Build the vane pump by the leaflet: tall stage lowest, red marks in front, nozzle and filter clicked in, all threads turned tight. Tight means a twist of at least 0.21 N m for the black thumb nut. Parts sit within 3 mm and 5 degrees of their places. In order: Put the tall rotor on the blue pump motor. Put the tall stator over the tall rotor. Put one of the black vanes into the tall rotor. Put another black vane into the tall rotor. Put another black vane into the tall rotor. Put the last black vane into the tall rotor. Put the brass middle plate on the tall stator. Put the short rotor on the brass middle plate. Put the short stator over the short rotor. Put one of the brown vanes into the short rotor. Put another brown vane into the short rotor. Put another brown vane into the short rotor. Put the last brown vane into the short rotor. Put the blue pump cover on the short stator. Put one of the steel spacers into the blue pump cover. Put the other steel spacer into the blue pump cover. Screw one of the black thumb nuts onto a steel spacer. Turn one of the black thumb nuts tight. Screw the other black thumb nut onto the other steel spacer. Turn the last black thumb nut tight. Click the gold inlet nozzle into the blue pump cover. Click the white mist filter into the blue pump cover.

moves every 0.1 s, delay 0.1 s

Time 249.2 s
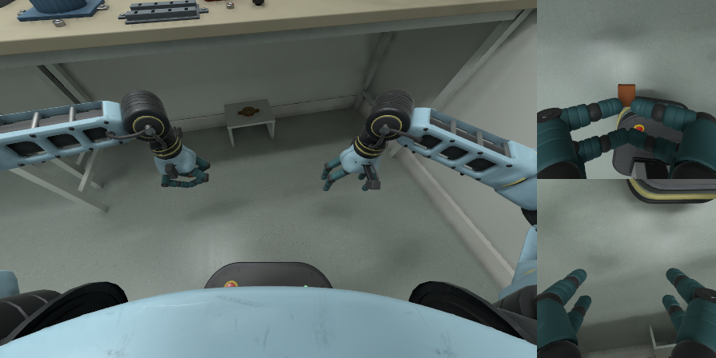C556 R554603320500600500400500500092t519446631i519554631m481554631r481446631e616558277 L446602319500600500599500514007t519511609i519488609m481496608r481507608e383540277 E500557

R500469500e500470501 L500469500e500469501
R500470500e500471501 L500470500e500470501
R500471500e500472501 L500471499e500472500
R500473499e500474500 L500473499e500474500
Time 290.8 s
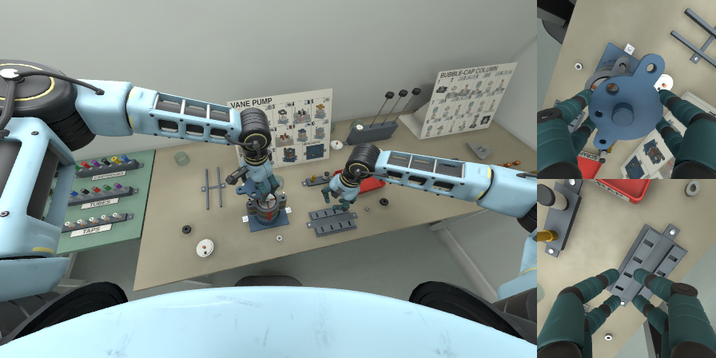C556 R559638323500600500568500426015t519484631i519516631m481515631r481485631e615558277 L494615323499600500433499574071t519543630i519455631m481456631r481542631e423534305 E500557

hold
hold
hold
hold
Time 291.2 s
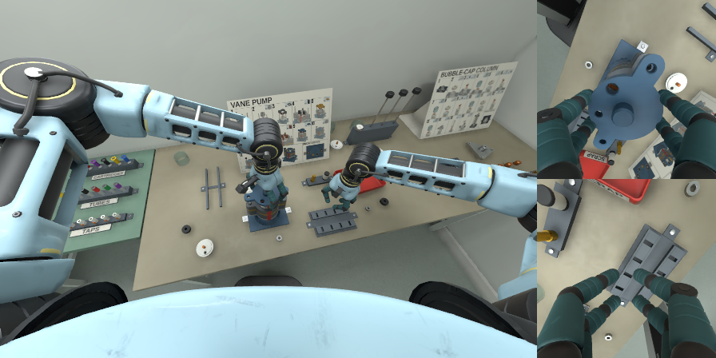C556 R559638323500600500567500426015t519484631i519516631m481515631r481485631e615558277 L499617319500600500433500574071t519543630i519455631m481456631r481542631e428534306 E500557

hold
hold
hold
L499499500
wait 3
L498502499
L498504500501501499500
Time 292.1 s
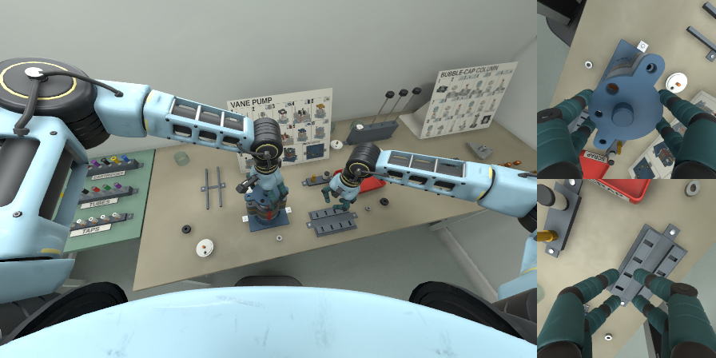C556 R559638323500600500567500426015t519484631i519516631m481515631r481485631e615558277 L499617320500600500433500574071t519543630i519455631m481456631r481542631e429534306 E500557

L498506500
L499507499i501558477m501557477r501445478
L499508499i501558477m501557477r501445478
L499508499i501558477m501557477r501445478
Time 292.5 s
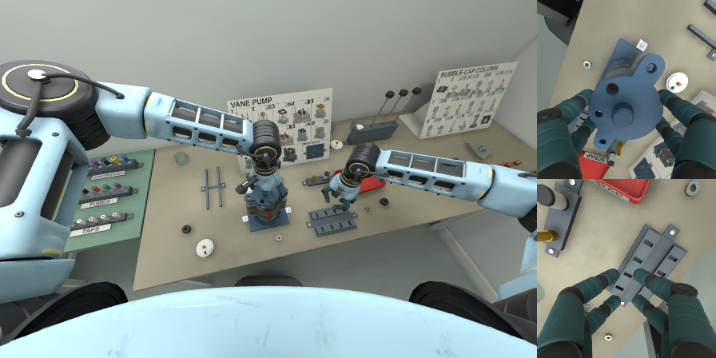C556 R559638323500600500568500426015t519484631i519516631m481515631r481485631e615558277 L498619320501600501434500575071t519543630i519455631m481456631r481542631e428535307 E500557

L499510499i501558477m501557477r501445478
L499511499i501558477m501557477r501445478
L499514499i501558477m501557477r501445478
L499516499i501558477m501557477r501445478
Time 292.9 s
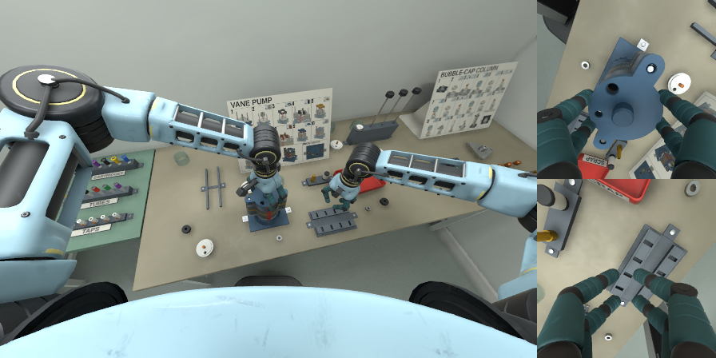C556 R559638323500600500568500426015t519484631i519516631m481515631r481485631e615558277 L498622320501600501434500575071t519543630i519455631m481456631r481542631e429537307 E500557

L499515499i501558477m501557477r501445478
L499512499i501558477m501557477r501445478
Li501558477m501557477r501445478
L499503498i502558477m502557477r502445478
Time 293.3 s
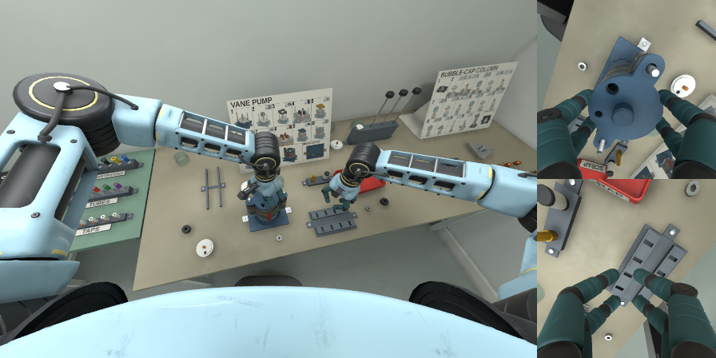C556 R559638323500600500568500426015t519484631i519516631m481515631r481485631e615558277 L499627320501600501434500575071t519543630i519455631m481456631r481542631e430539307 E500557

Li502558477m502557477r502445478
Li502558477m502557477r502445478
Li502558477m502557477r502445478
Li502558477m502557477r502445478
Li502558477m502557477r502445478
Li502558477m502557477r502445478
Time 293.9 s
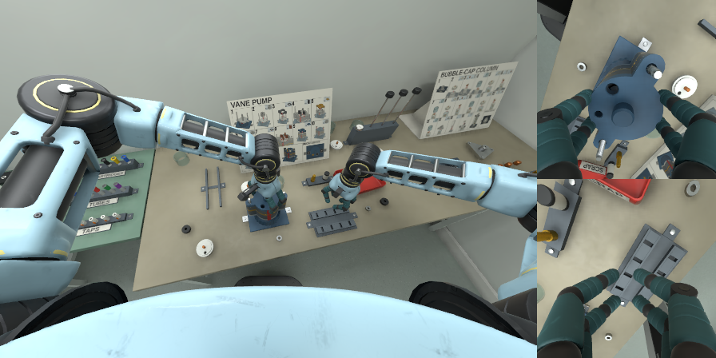C556 R559638323500600500568500426015t519484631i519516631m481515631r481485631e615558277 L499628320501600500434500575071t519543630i519455631m481456631r481542631e430540307 E500557

Li502558477m502557477r502445478
Li502558477m502557477r502445478
Li502558477m502557477r502445478
Li502558477m502557477r502445478
Rt500495502i500505502m500505502r500495502 Li502558477m502557477r502445478
Rt500480504i500520504m500520504r500480504 Li502558477m502557477r502445478
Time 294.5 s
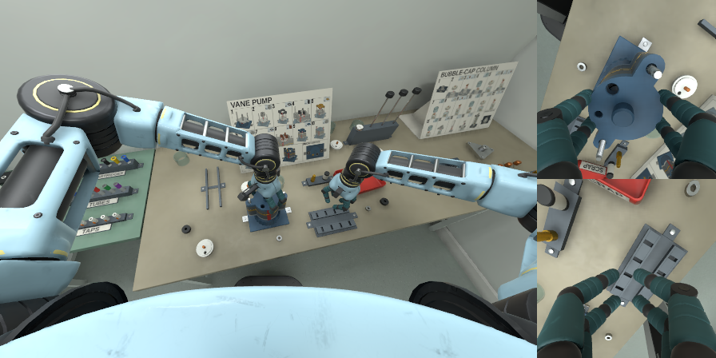C556 R559638323500600500568500426015t519484631i519516631m481515631r481485631e615558277 L499628320501600500434500575071t519543630i519455631m481456631r481542631e430540307 E500557

Rt500463503i500537503m500538503r500462503 Li502558477m502557477r502445478
Rt500459499i500544499m500544499r500455499 Li502558477m502557477r502445478
Rt500467495i500535496m500535496r500464496 Li502558477m502557477r502445478
Rt500482496 Li502558477m502557477r502445478
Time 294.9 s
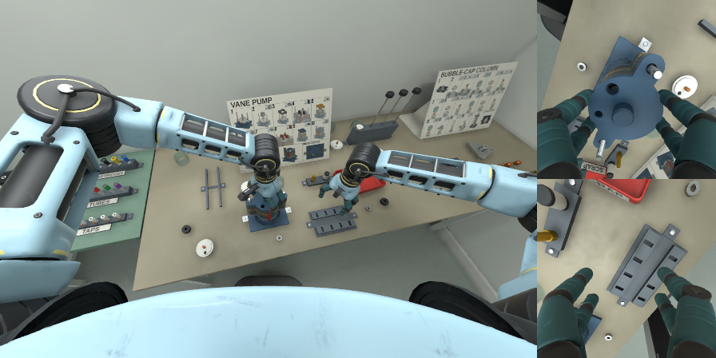C556 R559638323500600500567500426089t518446635i519551635m481551635r481448635e615558277 L499628320501600500434500575071t519543630i519455631m481456631r481542631e430540307 E500557

Li502558477m502557477r502445478
Ri500504499m500504499 Li502558477m502557477r502445478
Li502558477m502557477r502445478
Li502558477m502557477r502445478
Li502558477m502557477r502445478
Rt500506500i500494500m500494500r500506500 L499500499t499470495i502546488m502546488r502456488
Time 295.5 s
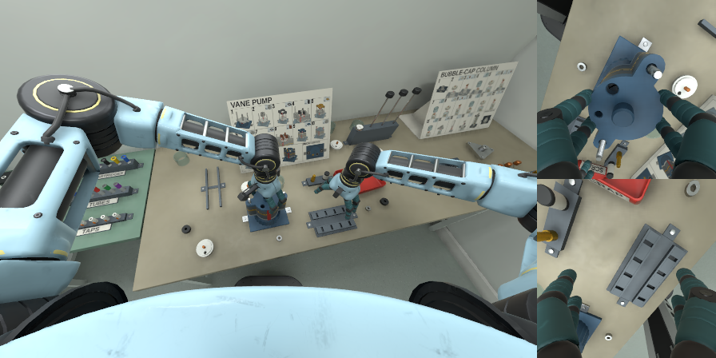C556 R559638323500600500568500426112t518434631i519566631m481566631r481434631e615558277 L499628320501600500434500575071t519543630i519455631m481456631r481542631e430540307 E500557

R501500498t500512500i500488500m500488500r500513500 Lt499490500i501517499m501517499r501484499
R502501498m500488500 Lt500501500i500499500m500499500r500501500
R505502498500499500500t500510500i500489500m500489500r500512500 Lt500503500i500497500m500497500r500503500
R506503499500498500500t500510500i500489500m500489500r500511500 L499498499t500506500i500494500m500493500r500507500
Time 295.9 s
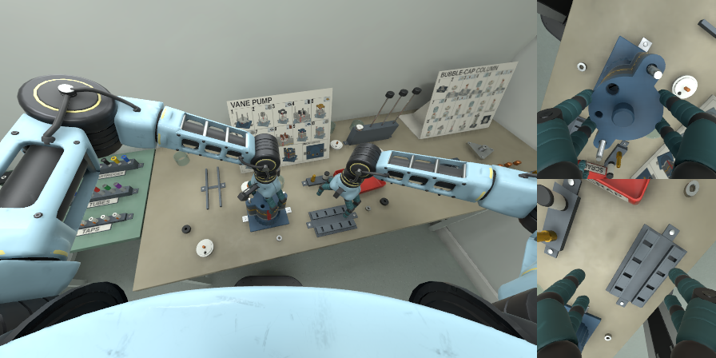C556 R559638323500600500568500426094t518445632i519556631m481555631r481445631e615558277 L499628320501600500434500575070t519542631i519456631m481457631r481542631e430540308 E500557

R509504499500497500500t500511498i500489499m500489498r500512496 L499491499t500511500i500489500m500488500r500511500
R510504499500497500500t500510494i500489494m500489494r500512491 L498482499t500508500i500494500m500493500r500508500
R513505498500496499500t500512486i500488487m500488487r500515485 L491471497t499504501m500497500
R514506498500495499500t500515483i500484483m500484483r500515484 L482465495t499501500
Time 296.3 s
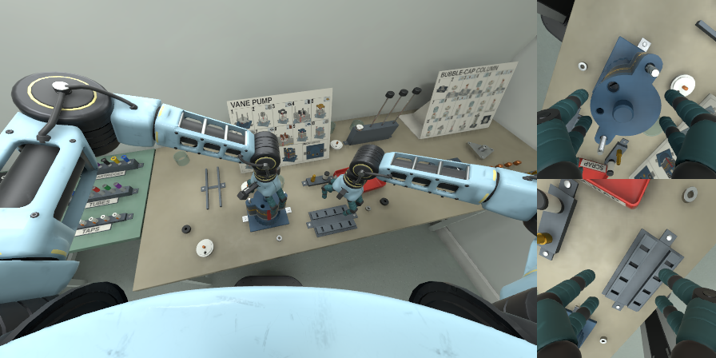C556 R562640322500600500570500428069t519458628i519543629m481543629r481459627e616558275 L498625320501600501434500575089t519552631i519448631m481447632r481551632e430539307 E500557

R516507498500494500500t500513486i500486485m500486485r500512487 L464470491
R517508498500493500500t500510489i500489488m500489488r500509490 L449481487
R518509498500493500500t500509494i500492492m500492492r500508494 L438496485
R519509497500492500500t500507497i500492496m500492496r500507497 L433508483e444498474
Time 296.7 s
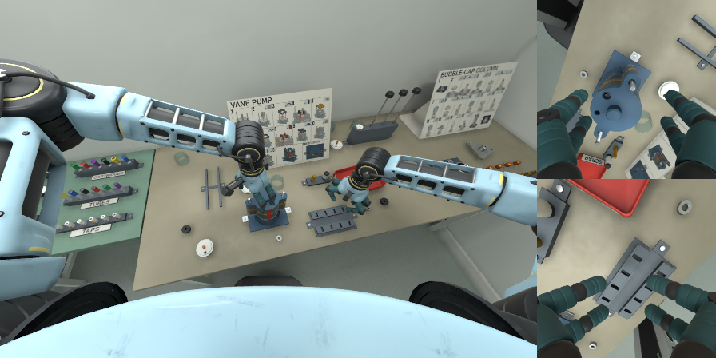C556 R567642322500600500574500433038t518474611i519527612m481527612r481473611e617558273 L488617318501600501434500575089t518553631i519448631m481448631r481552632e420534304 E500557

R519509498500492500500t500504499i500498498m500498498r500503498 L433518484
R519509498500492500500t500503500i500497499m500496499r500503499 L434525483499500501500
R519509498501492499500t500502499i500497498m500497498r500503498 L435530483
R519509498501492499500t500505497i500491495m500491496r500509496 L436532483e450525461
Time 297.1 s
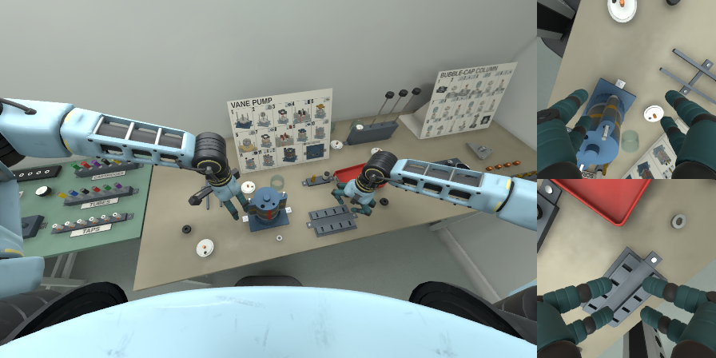C556 R573645322499600500579500439027t519479609i519523609m481522609r481478609e619558271 L469622313501600501434500575089t518553631i519448631m481448631r481552632e403534296 E500557

R519508497501492499500t500502498i500496498m500497498r500504498 L437532483e451532455
R518508497500492500500t500499501i500500501m500501501r500499501 L437532483e452535449
R518508497500492500500 L436532484e459533444
R518508498500492500500 L436532484e464527442
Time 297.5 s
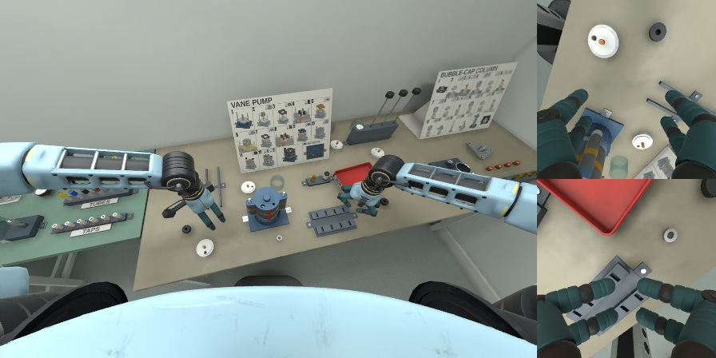C556 R579648321500600500584500446021t519481608i519518607m481518607r481482607e621557268 L450632309501600500434501575089t518553631i519448631m481448631r481552632e388542283 E500557

R518509499500492500500m500501501 L438532484e471519445
R518509499500492500500 L441530485e478513450
R519509498500492500500 L451525487e485509460
R520509498500492500500 L462519490e490506470
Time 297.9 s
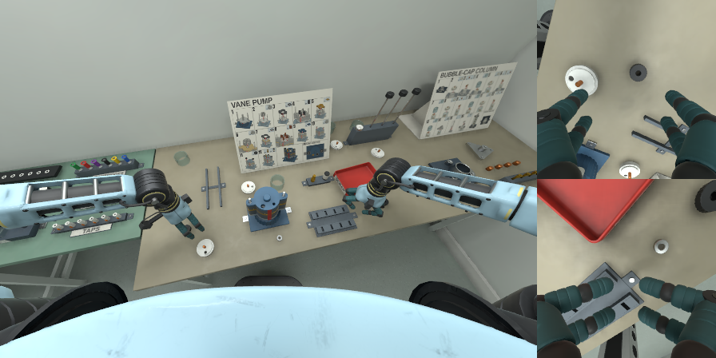C556 R584651321500600500588500453024t519480609i519520609m481520609r481480609e622557267 L432642305501600500434501575089t518553631i519448631m481448631r481552632e378549266 E500557

R521509498500492499500 L476512493e495505482
R521509498500492500500 L487506496
R519509498500493500500
R518509498500493500500
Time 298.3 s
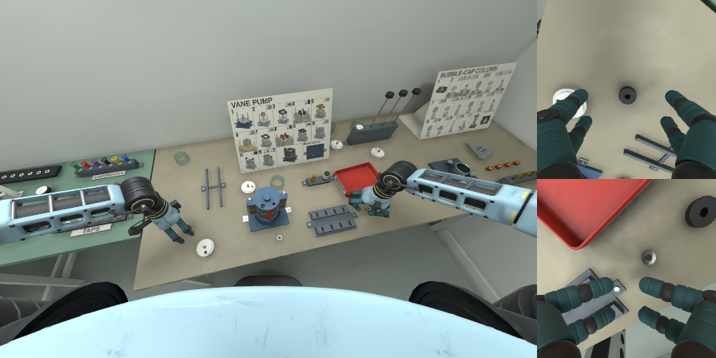C556 R590653321500600500592500461024t519480609i519520609m481520609r481480609e622557265 L424645303501600500434500575089t518553631i519448631m481448631r481552632e375551259 E500557

R516508498
R515506498501495499500
R512505498
R511504498500497500500
